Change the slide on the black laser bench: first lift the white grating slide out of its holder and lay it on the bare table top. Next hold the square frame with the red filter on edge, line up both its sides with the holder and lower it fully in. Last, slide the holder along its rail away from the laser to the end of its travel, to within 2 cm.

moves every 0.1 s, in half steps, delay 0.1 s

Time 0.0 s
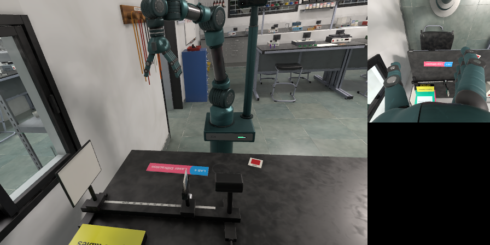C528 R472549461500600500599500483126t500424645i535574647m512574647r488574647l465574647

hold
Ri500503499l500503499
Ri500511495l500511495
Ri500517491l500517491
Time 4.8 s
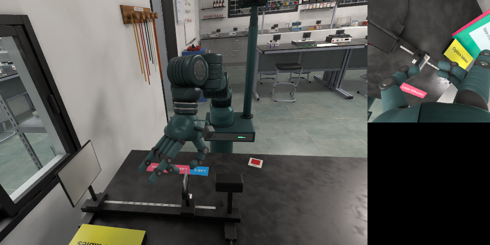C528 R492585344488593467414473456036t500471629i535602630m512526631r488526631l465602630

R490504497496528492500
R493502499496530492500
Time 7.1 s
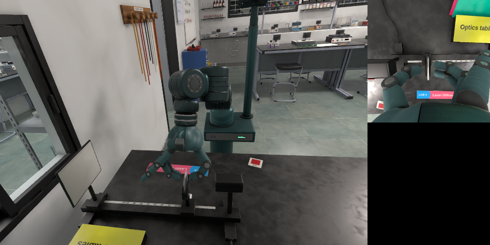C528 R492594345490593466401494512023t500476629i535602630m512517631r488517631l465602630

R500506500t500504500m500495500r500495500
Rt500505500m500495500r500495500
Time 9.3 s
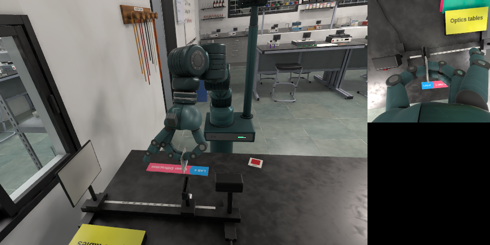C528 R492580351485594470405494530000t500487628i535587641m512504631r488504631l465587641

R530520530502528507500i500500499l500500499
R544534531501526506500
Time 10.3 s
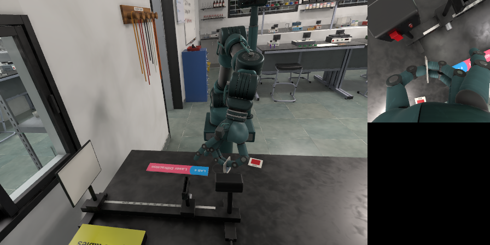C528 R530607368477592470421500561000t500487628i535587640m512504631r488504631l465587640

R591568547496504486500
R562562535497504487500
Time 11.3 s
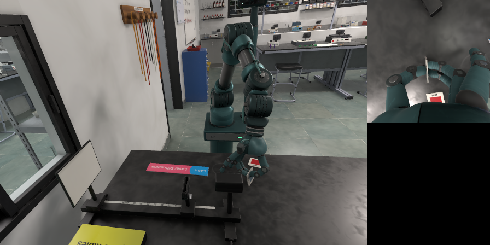C528 R547626377484593468423509564000t500487628i535587640m512504631r488504631l465587640

hold
Rt500501499m500498499r500498499
R498500499502498501500t500501500m500499500r500499500
R497502500504498501500t500499500m500501500r500501500
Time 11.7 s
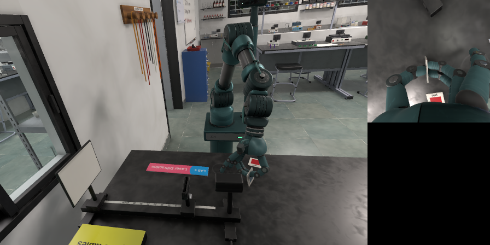C528 R547626377484593468423509564000t500487628i535587640m512504631r488504631l465587640

R496504502508498499500
R495508503514500496500t500499500m500501500r500501500
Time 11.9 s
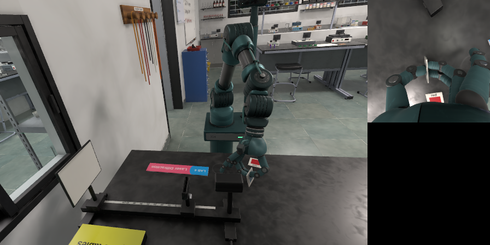C528 R546627377484594470423507563001t500486628i535587640m512505631r488505631l465587640

R493510505521500494500t500498500m500502500r500502500
R493514505526498490500t500495500m500505500r500504500
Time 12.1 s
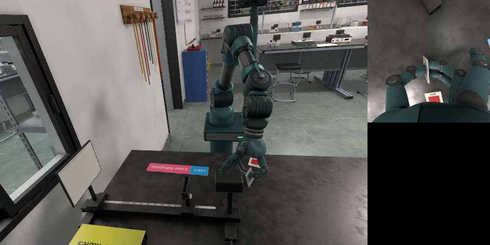C528 R546627378485595474423505563002t500486629i535587640m512506631r488505631l465587640

R493516505529498487500t500490501i500507496m500512499r500511500l500507496
R495518503528500485500t500489500i500511493m500513499r500513499l500511493
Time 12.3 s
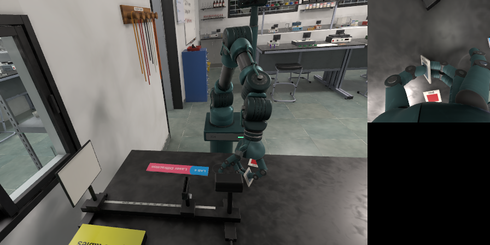C528 R545629378489598483423502563007t500483629i535587640m512509631r488508631l465587640

R495516503525500482500t500489500i500512492m500513500r500514500l500512492
R496514505520500485500t500489500i500509493m500512500r500513500l500509493
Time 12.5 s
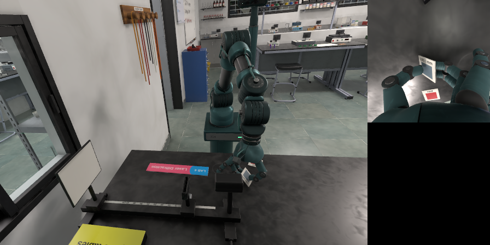C528 R545631379495600494423500563024t500476629i535596634m512519630r488518631l465596634

R493510505513500490500t500488502m500511500r500512500
R495506506t500489504i500503497m500510500r500510500l500503497
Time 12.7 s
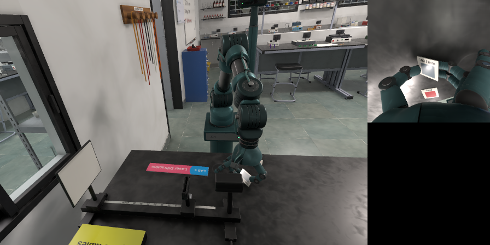C528 R545632380499600499423500563037t500471629i535600631m512526631r488526631l465600631

R491504505t500493502
R495498506t500497500
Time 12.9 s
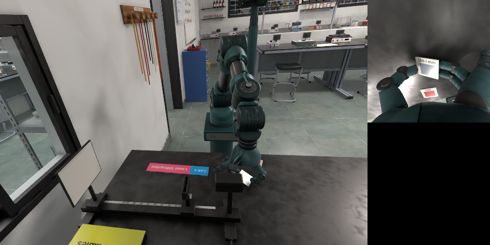C528 R544632380499600500423500563047t500466631i535601630m512531631r488531631l465601630

R499490504t500500498i500501499l500501499
R511478512500496500500
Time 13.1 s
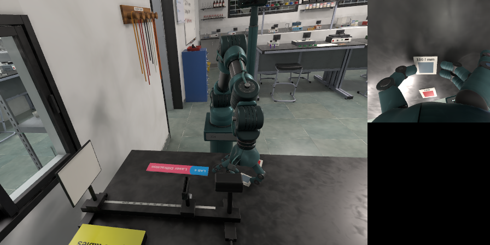C528 R543632381500600500423500563048t500465630i535602629m512532631r488531631l465602629

R525472523500490500500
R544474544500484500500
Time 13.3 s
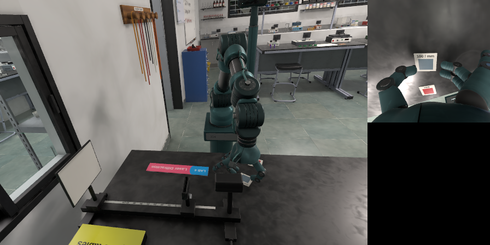C528 R545630382500600500422500562048t500466629i535602629m512532631r488532631l465602629

R558486559500478500500
R563500565500476500500
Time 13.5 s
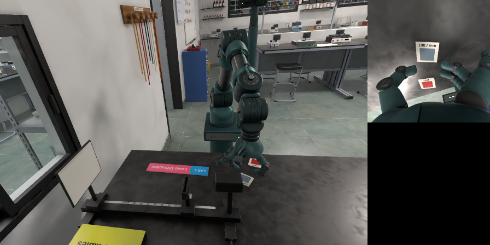C528 R549627387500600500418500557048t500466629i535602629m512532631r488532631l465602629

R556512557500480500500
R541514542501486498500
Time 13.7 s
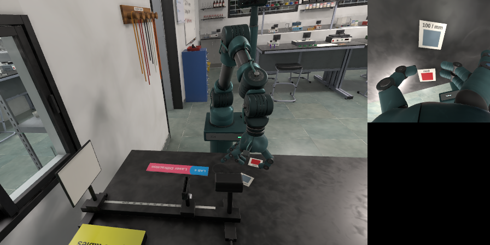C528 R555628393499600500414500550048t500466629i535602629m512532631r488532631l465602629

R525512523501492498500
R511506509
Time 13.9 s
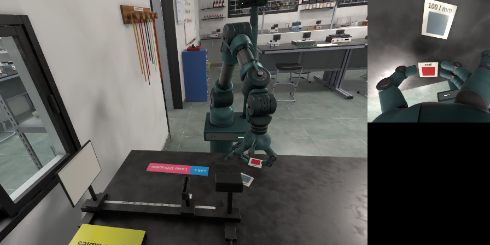C528 R559629397500600500412500547048t500466629i535602629m512532631r488532631l465602629

R503504503500498500500
hold
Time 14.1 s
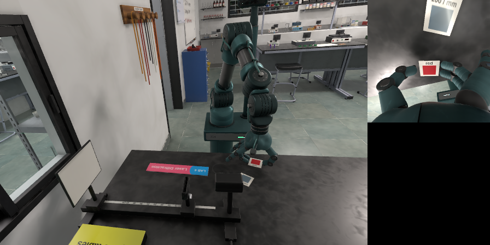C528 R560630397500600500411500546048t500466629i535602629m512532631r488532631l465602629

R500500500
hold
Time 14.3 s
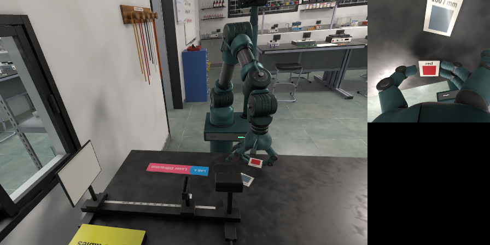C528 R560630398500600500411500546048t500466629i535602629m512532631r488532631l465602629

hold
R498502499
R495504496
R495506493500502500500
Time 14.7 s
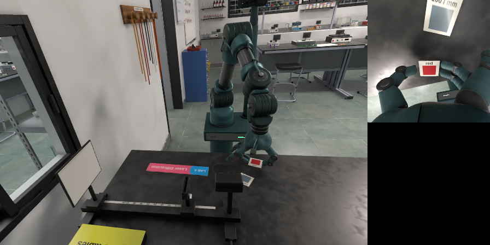C528 R560630397500600500411500546048t500466629i535602629m512532631r488532631l465602629

R495506493
R498508496
